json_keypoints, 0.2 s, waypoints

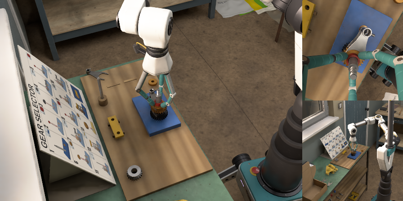R 512 -75 105, 1 -1 -100, -100 -7 -1, 23, tips 0 -17 199, 16 10 199, -16 9 199. Base. Camera 675 654 911, -13 -67 -73, -97 23 -4
{"arm": {"points": [511.2, -73.9, 225.5, 533.9, -74.0, 105.6, 490.5, -76.8, 105.3], "thumb": [0.0, -17.4, 198.7], "index": [16.3, 9.6, 199.2], "middle": [-15.7, 9.0, 199.0]}, "base": [0.0, 0.0, 0.000]}

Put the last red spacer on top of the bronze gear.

{"arm": {"points": [511.4, -73.9, 225.2, 535.4, -73.9, 105.4, 489.3, -76.9, 105.0], "thumb": [0.0, -18.2, 198.7], "index": [17.8, 10.4, 199.1], "middle": [-16.6, 9.9, 199.0]}, "base": [0.1, 0.1, 0.000]}
